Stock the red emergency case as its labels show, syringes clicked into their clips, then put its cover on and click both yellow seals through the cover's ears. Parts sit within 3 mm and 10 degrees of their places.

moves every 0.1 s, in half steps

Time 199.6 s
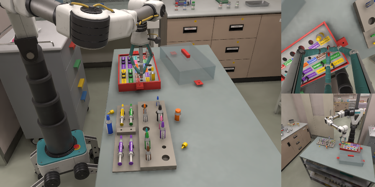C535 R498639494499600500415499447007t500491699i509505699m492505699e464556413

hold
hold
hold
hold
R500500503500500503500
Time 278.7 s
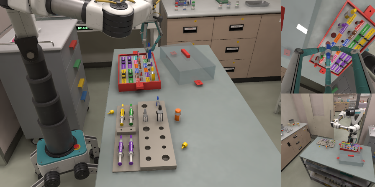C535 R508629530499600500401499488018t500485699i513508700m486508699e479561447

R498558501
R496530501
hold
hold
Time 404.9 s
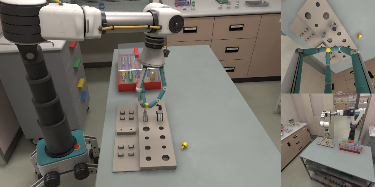C535 R501627419486598485541492409010t500487699i512508699m493504699e435540386

R483496602527462492500t500506498i491494497m508497497
R483496605527462492500i493494497m507497497
R483496602527462492500
R483496602527462492500i492494497
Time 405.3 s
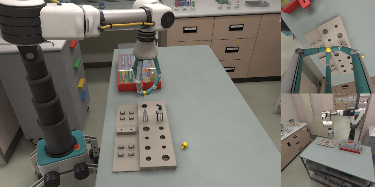C535 R499627437493600497561502420010t500487699i512507699m494504699e434540386

R485496601527462492500
R485498604527464492500
R483498602527464492500e507496505
R485498601527462489500
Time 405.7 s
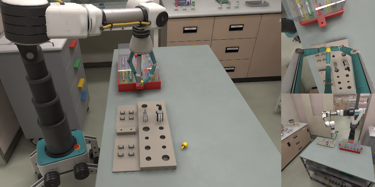C535 R497627456497599511577510437010t500487699i512507699m494504699e436540387

R487500600527462489500
R485510598525464490500
R489526583521470494500
R490548559513482497500
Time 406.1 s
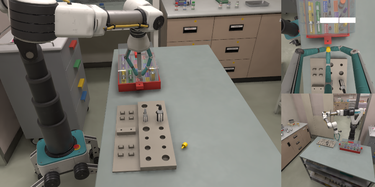C535 R496629471498597523588513454010t500487699i512507699m494504699e439540389

R494558538
R494558525
R496542518502500499500
R496522511t500505499i491495497m506497498
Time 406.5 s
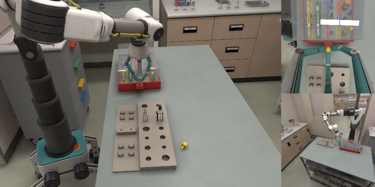C535 R495639476498597526589514457010t500487699i512507699m494504699e443542392

hold
hold
hold
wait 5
R497502500
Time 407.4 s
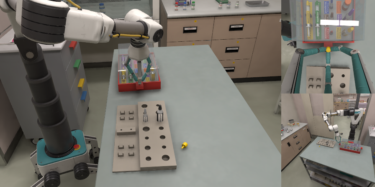C535 R495639477498596526589514457011t500487699i512508699m493504699e444542392

R497506500
R497510500
R497510502
R497510505
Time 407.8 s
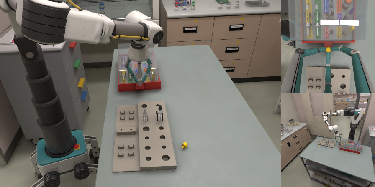C535 R495641477498596526589514457011t500487699i512508699m493504699e444542392

R496508508
hold
hold
hold
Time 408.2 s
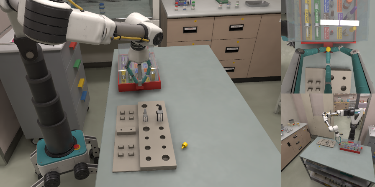C535 R495643477498596526589514457009t500487699i511508699m495503699e445543393

R497490500t500506498i493493497
R499482498
R498476497
R498476497i494492497
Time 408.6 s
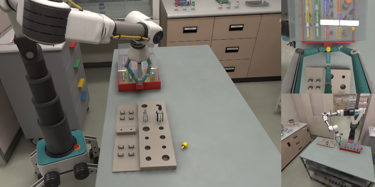C535 R495641477498596526589513457009t500487699i511508699m495503699e444542392

R496482498
hold
hold
hold
R497504502
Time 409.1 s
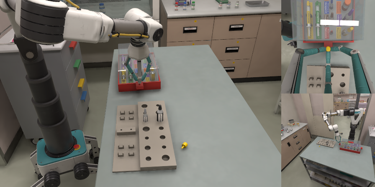C535 R495639476498596526589514457009t500487699i512508699m495503699e443542391

R498510504
R498514504
R498514504i494491497m504498498
R497512502
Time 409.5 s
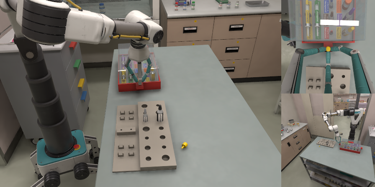C535 R495641477498596526589514457009t500487699i512507699m495503699e444543392

R497510502
R497506502
Rt500507498m502499499
hold
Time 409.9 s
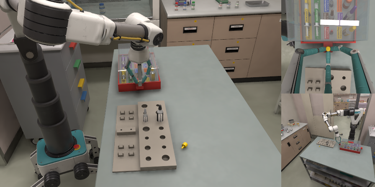C535 R495643477498596526589514457009t500487699i512507700m496503698e444543392

hold
Rt500505498i495494498
R498496501t500502500i498498500m501500500
R498494501t500499500i501500500m499500500
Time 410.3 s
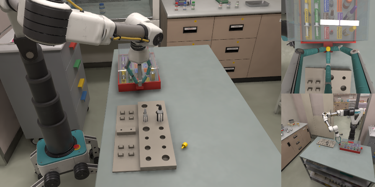C535 R495643477498596526589514457010t500486699i513507700m495503698e444543392

R498492501t500499500i501500500m499501500
R497486502497500500500t500498500i501501500m498501500
R497478505493500498500t500498500i502501500m497502500
R498470507490500497500t500496500i503502499m496502500
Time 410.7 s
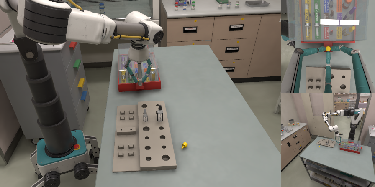C535 R495641477498597525589513457014t500484700i515508700m493504699e445543393

R498470507490498497500t500497500m495503500
R498478504t500499500i501500500m493504501
Ri499500500m494503501
hold
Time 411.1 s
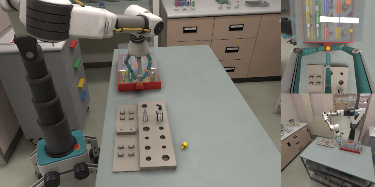C535 R496637477499598521590510457023t500482699i517509700m486508699e446542393

Rm498501500
hold
Rt500503500i498498500m502499500
R498498504t500505500i496497500m504498500
R497500505t500505500
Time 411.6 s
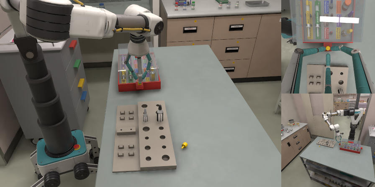C535 R496637477499598521590510457017t500486699i513507699m487508699e446542393

R497502505498500501500t500505500i496498500m504498500
R497502505t500505500i496498500m504497500
Rt500505500i496498500
R497502505t500505500i496498500m504497500
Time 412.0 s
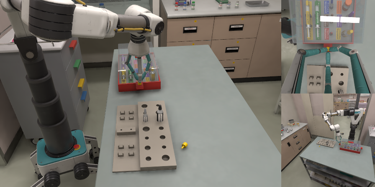C535 R496638478498598520590510457006t500492699i509505699m492505699e447542394

Rt500505500i496498500m504498500
R497504505t500505500i496498500m504498500
R497512502i496497500m504498500
R497520502t500503499i497498499m503498499
